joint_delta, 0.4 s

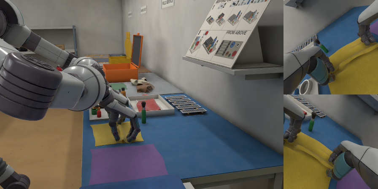R joints 88 50 -94 124 29 -73 83, 595 -115 22, -6 1 -100, 100 4 -6, 27, tips 21 35 153, 30 83 154, 6 82 155. L joints 73 44 -77 123 24 -84 79, 589 83 21, -7 0 -100, -100 -4 7, 9, tips 21 -36 153, 30 -65 155, 6 -67 154. Torso joints 469. Base. Camera 512 -1118 455, 16 96 -25, 99 -17 -2

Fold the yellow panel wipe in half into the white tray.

R498500500502498499501501t500500500i500501502m500499500 L498501499503498498501497t500498500i500502499m500501500 B500500500
